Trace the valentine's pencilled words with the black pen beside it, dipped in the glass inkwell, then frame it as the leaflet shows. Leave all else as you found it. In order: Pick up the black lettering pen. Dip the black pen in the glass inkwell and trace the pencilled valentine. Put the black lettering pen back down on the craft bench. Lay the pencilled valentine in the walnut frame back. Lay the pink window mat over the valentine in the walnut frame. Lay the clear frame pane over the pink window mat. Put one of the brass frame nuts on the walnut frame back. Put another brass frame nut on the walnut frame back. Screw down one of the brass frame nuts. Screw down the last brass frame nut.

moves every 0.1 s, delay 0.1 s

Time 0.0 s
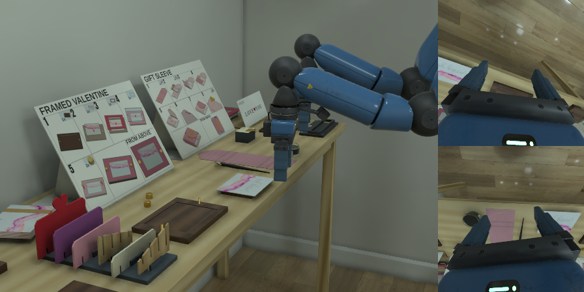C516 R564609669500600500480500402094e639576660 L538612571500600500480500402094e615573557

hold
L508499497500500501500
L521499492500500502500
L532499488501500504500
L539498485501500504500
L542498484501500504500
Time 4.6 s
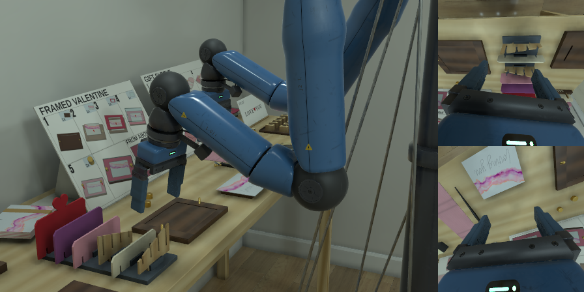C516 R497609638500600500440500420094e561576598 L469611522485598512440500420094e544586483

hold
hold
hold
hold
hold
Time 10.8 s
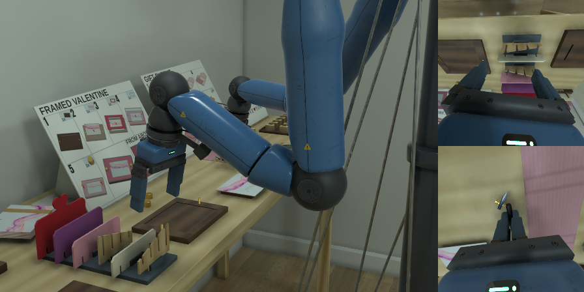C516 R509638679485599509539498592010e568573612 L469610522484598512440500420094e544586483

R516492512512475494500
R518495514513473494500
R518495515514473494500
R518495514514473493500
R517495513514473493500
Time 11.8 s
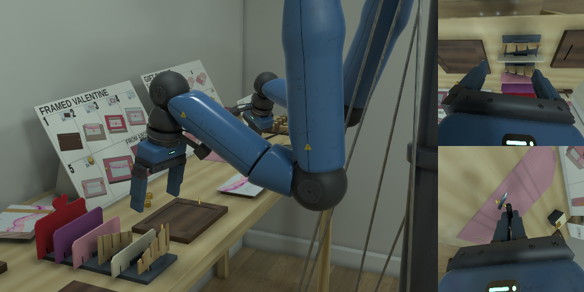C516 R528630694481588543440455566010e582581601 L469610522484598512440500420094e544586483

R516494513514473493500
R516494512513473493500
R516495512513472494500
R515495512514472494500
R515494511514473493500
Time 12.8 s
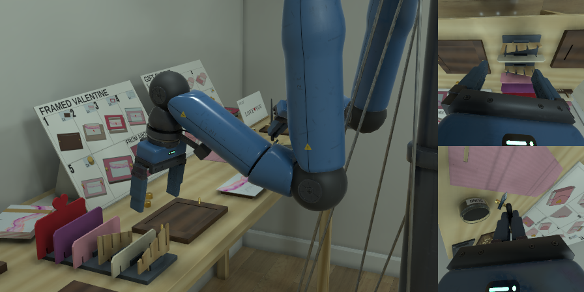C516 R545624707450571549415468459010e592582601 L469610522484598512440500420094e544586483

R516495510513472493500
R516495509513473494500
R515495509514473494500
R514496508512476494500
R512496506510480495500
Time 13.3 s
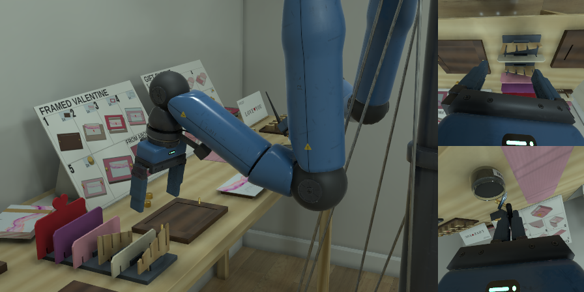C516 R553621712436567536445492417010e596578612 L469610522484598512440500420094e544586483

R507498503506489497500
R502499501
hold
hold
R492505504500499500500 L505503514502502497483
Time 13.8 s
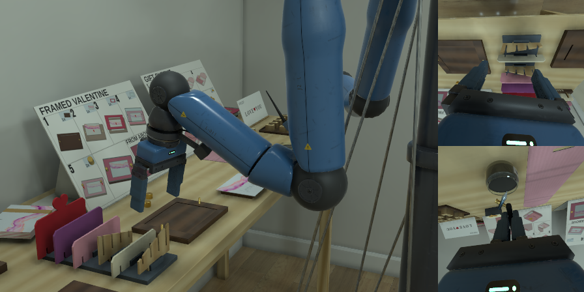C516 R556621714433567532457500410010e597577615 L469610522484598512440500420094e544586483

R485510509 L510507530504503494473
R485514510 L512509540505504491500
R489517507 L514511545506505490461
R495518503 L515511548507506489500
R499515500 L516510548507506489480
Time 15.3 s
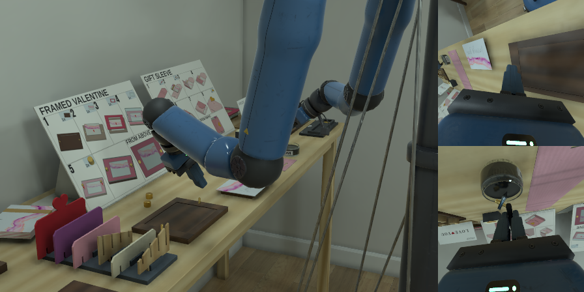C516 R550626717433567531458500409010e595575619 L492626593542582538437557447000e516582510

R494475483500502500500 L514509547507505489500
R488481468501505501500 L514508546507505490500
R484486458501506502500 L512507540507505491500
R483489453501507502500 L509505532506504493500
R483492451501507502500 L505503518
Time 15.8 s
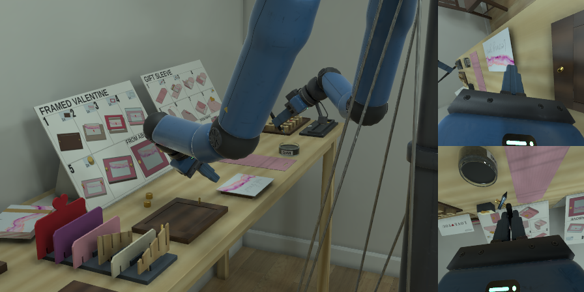C516 R544615703435566537451500413010e594583599 L499631617561568542445574461000e507573529

R483495450501507502500 L502501506501500499500
R483498450501506502500 L500500500
R483499451501506502500
R482500451501507502500
R482500451501507502500
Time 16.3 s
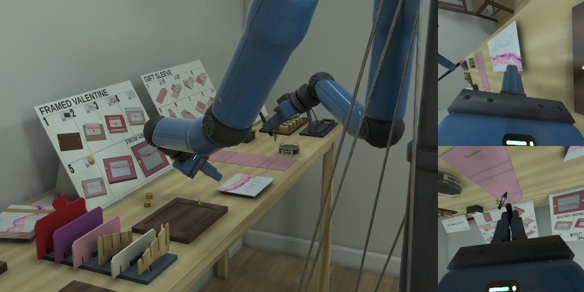C516 R535613676439564547439501420010e599587571 L500632620562566543446575463000e506571530

R483500451502507502500
R483500452501507501500
R483500451501506501500
R483502452501506502500
R484507453501507502500
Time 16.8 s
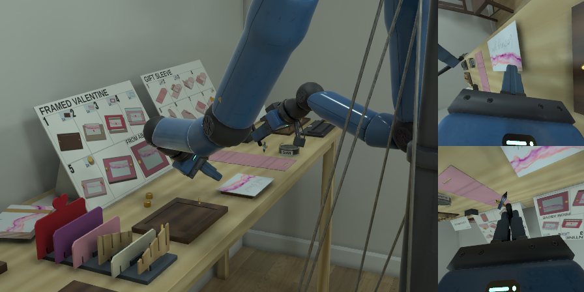C516 R526613649445561556429501429010e616583558 L500632620562566543446575463000e506571530

R484511454500507502500
R484518456500506502500
R485522458501506501500
R487521463501505501500
R490518470500504501500
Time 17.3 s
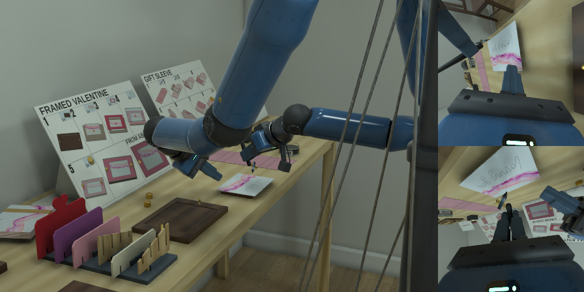C516 R518621626450559564422501438010e624582567 L500632620562566543446575463000e506571530

R494511483500502501500
R498503495500501501500
hold
hold
hold
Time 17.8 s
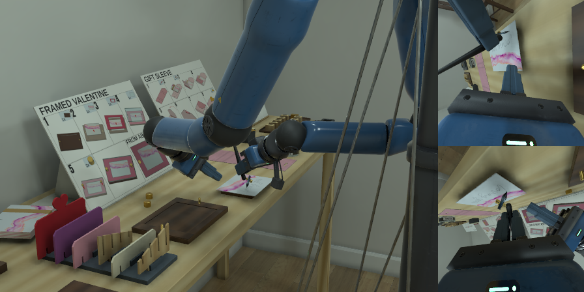C516 R515626618452558566419500441010e623583572 L500632620562566543446575463000e506571530

hold
R498501504 L505506505
R495502509 L509513509
R493503512 L509515509
R493504514 L507514507
R493505513500499500500 L503511504
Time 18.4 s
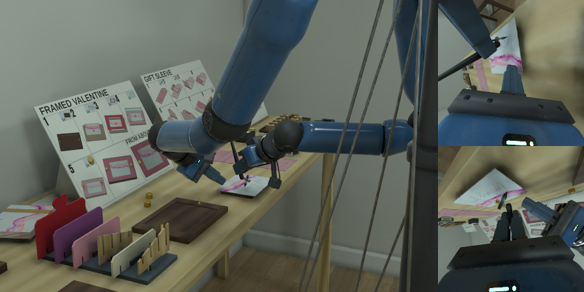C516 R513627622452558566419500441010e619584571 L504637623562566542446575463000e505568535

R494505511 L501508500
R496505506
R499505502
R500504500
R500502500
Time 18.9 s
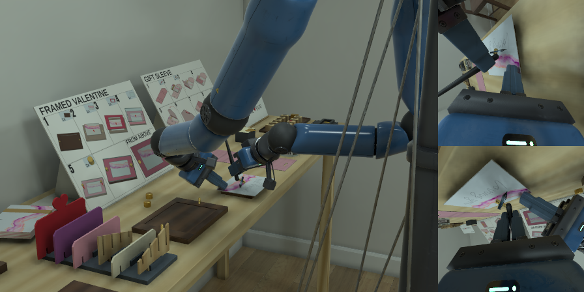C516 R511630626451558565420500440010e617584570 L504639624562565543446576463000e505567536

R500501500
R500501500
hold
hold
R502501499
R504501497
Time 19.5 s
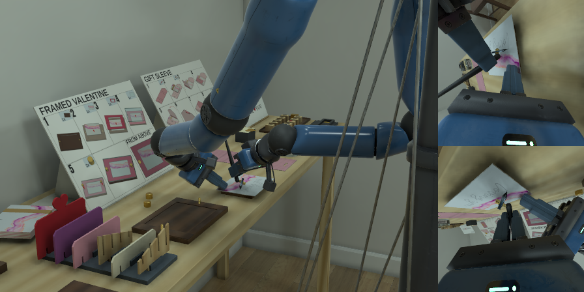C516 R511630626451558566420500440010e617584570 L504639624562565543446576463000e505567536

R505501496
R505501497
R505501497
R505501496
R505501496
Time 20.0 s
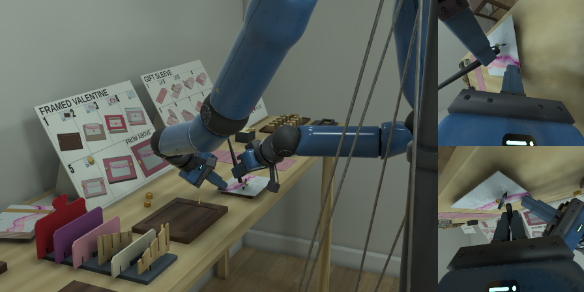C516 R514630624451557566420500440010e620584570 L504639624562565543446576463000e505567536

R505501496
R505501496
R505501497
R505501497
R505501498
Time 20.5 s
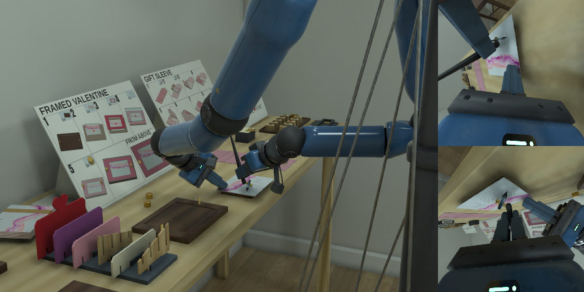C516 R516630623451557566420500440010e622583570 L504639624562565543446576463000e505567536

R505501499
R505500500
R502500502
R498500504
R497500504
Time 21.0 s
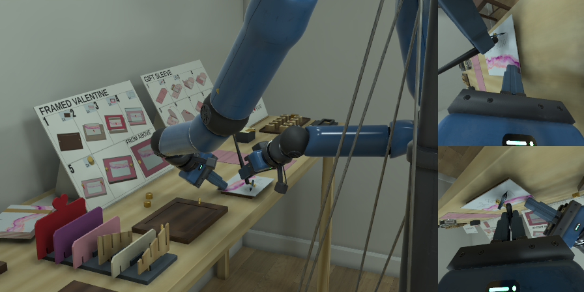C516 R518630623451558565420500440010e623583570 L504639624562565543446576463000e505567536

R497500503
R498500502
R498500502
R498500502
R498500502
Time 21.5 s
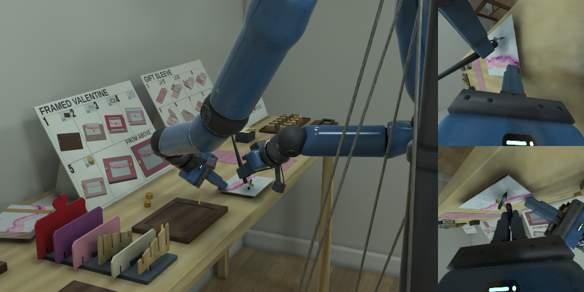C516 R516630624451558565420500440010e622583569 L504639624562565543446576463000e505567536

R498500502
R498500503
R498500503
R498500503
R498500503
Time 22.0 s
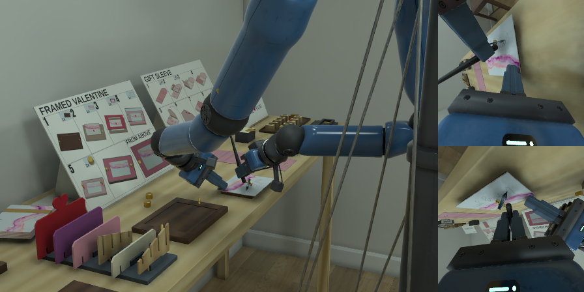C516 R515630625451558565420500440010e621583569 L504639624562565543446576463000e505567536

R498500503
R498500502
R498500502
R499500503
R499500503
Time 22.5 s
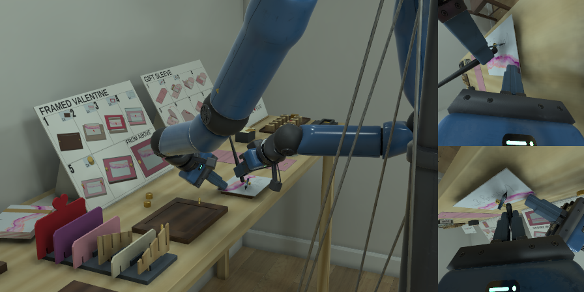C516 R515630627451558565420500440010e620584569 L504639624562565543446576463000e505567536

R500500503
R500500503
hold
hold
hold
R500500498
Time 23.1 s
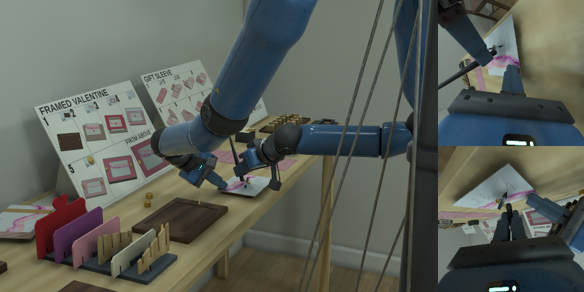C516 R514630628451558565420500440010e619584569 L504639624562565543446576463000e505567536

R501501496
R502501495
R504501496
R505501497
R506501498
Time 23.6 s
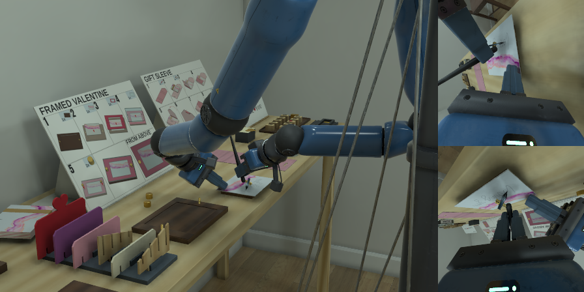C516 R516630626451557566420500440010e621583569 L504639624562565543446576463000e505567536

R504500500
R503500503
R500500504
R498500504
R498500503
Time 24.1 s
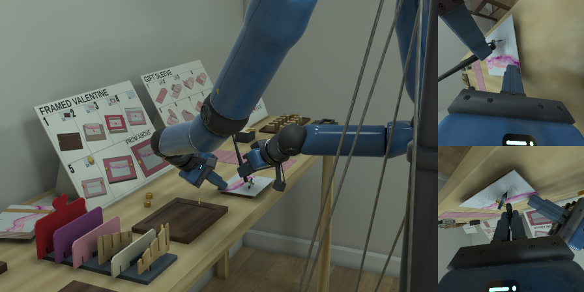C516 R517630627451558565420500440010e622583568 L504639624562565543446576463000e505567536

R498500502
R497500502
R497500502
R496500502
R496500501
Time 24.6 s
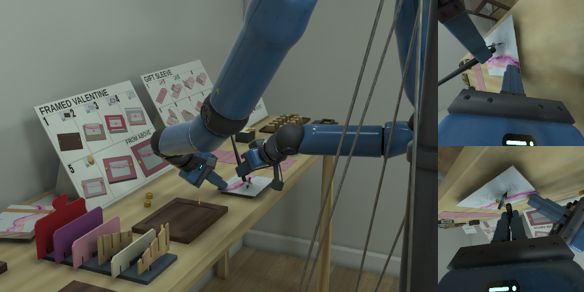C516 R515630628451558565420500440010e620584568 L504639624562565543446576463000e505567536

R497500500
R498500499
R500500499
R502501498
R503500499
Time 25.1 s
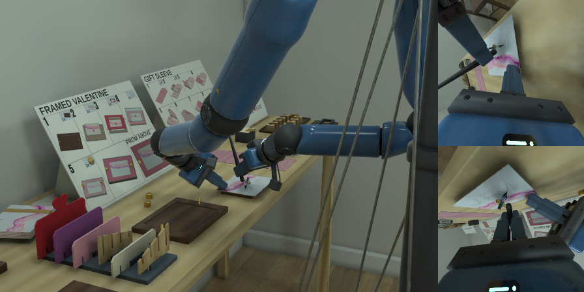C516 R515630627451558566420500440010e620584569 L504639624562565543446576463000e505567536

R504500501
R502500503
R500500503
R499500504
R499500504
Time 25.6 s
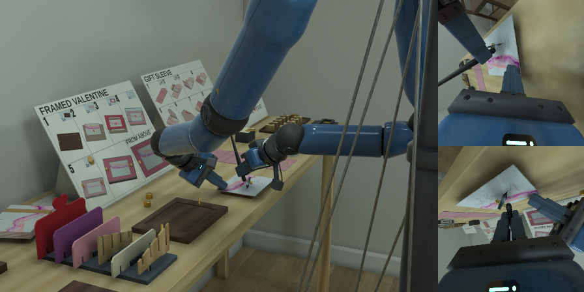C516 R516631628451558565420500440010e620584568 L504639624562565543446576463000e505567536

R498500503
R498500503
R498500503
R499500502
R502500500
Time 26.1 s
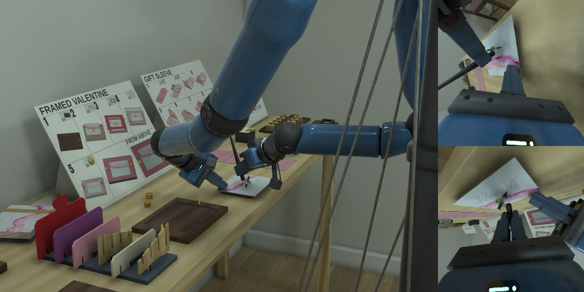C516 R515630630451558565420500440010e619584568 L504639624562565543446576463000e505567536

R504501498
R505501497
R506501497
R506501497
R505501498
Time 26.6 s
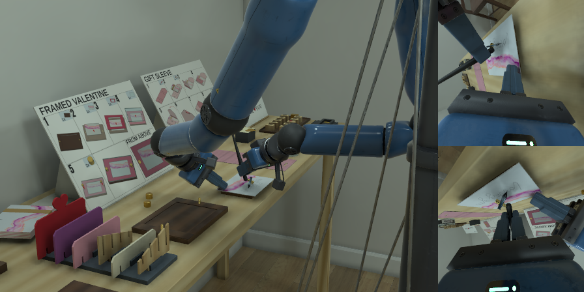C516 R517630629451557566420500440010e622583567 L504639624562565543446576463000e505567536

R505501499
R504500500
R502500502
R499500503
R497500503
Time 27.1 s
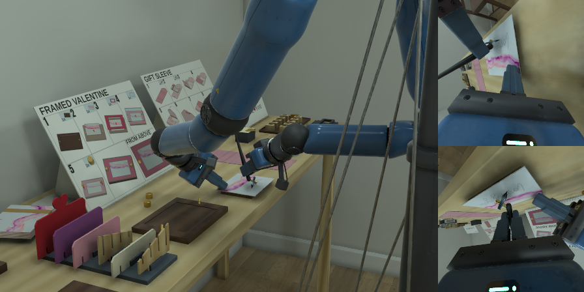C516 R519631629451558565420500440010e623583567 L504639624562565543446576463000e505567536

R497500503
R497500503
R498500503
R498500503
R497500502
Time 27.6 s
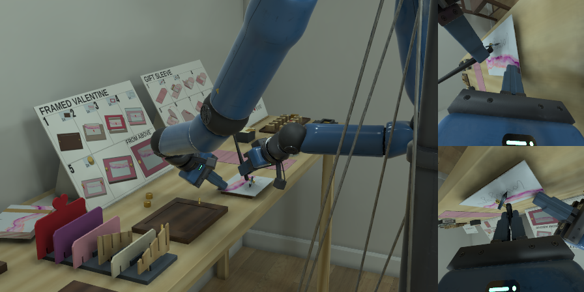C516 R518631630451558565420500440010e621583567 L504639624562565543446576463000e505567536

R497500502
R497500502
R497500502
R497500502
R497500502
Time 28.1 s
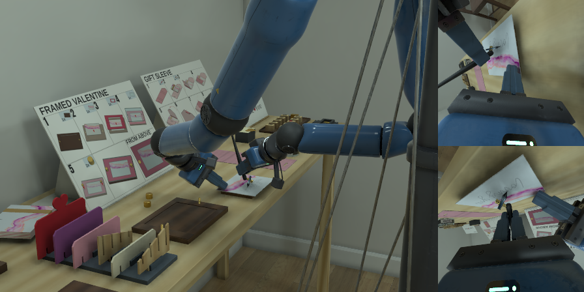C516 R516631631451558565420500440010e619584567 L504639624562565543446576463000e505567536

R498500501
R499500500
hold
hold
R500497500
R500493500
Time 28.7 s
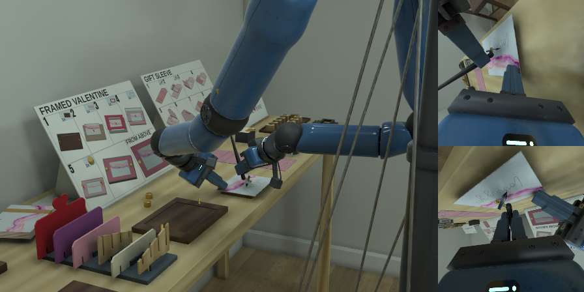C516 R516630631451558565420500440010e619584567 L504639624562565543446576463000e505567536

R500486501
R502480504
R509483518499497499500
R515491533499494498500
R519496541499493499500
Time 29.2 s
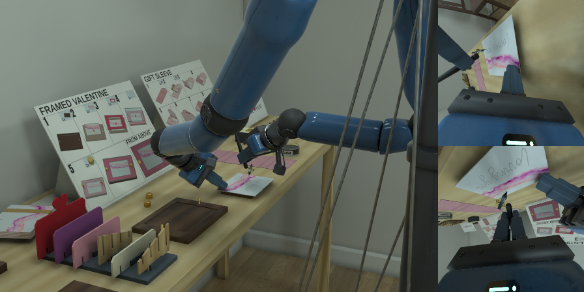C516 R519623639449560562423500437010e618583563 L504639624562565543446576463000e505567536

R520498543499493499500
R521498544500493498500
R521498544500493498500
R521499544499493498500
R521499544499493498500
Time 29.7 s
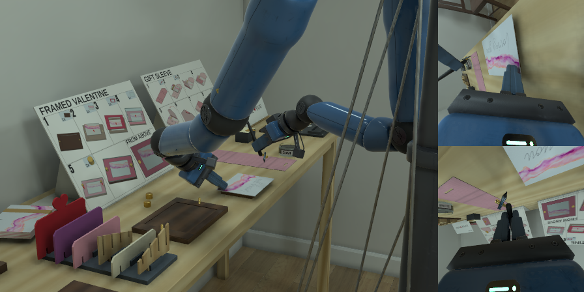C516 R531622663443562554432500427010e605586563 L504639624562565543446576463000e505567536

R520499544499492498500
R521499544499492498500
R521499543499493498500
R521499543499493498500
R521499543499493498500
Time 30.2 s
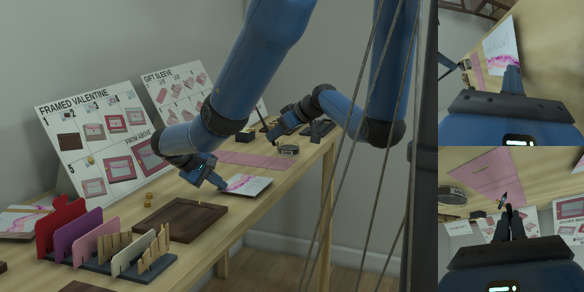C516 R542621687437564544443501418010e596586583 L504639624562565543446576463000e505567536

R521499544499493498500
R521499544499493498500
R521499543499493498500
R519499537499494499500
R515498530499495499500
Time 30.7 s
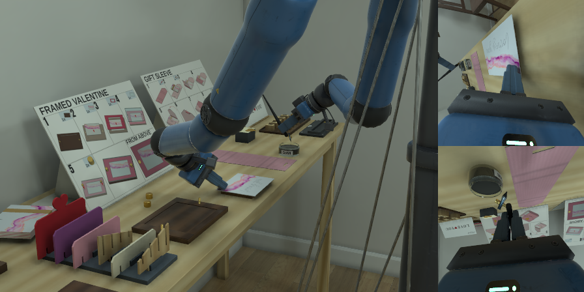C516 R553621710433566534455500411010e596579610 L504639624562565543446576463000e505567536

R509499517
hold
R500500500
hold
R498501501
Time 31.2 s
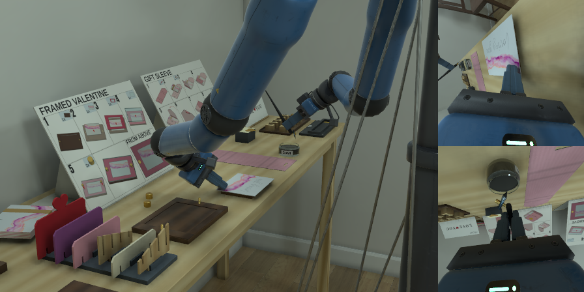C516 R555621714433567532457500410010e597577616 L504639624562565543446576463000e505567536

R491506504
R485510507
R486515506
R490517504
R496517502
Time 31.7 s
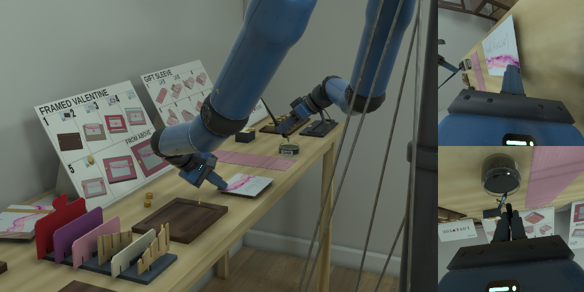C516 R550627717433567532457500410010e595575620 L504639624562565543446576463000e505567536

R499515501
R500509500
hold
hold
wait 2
R500497500
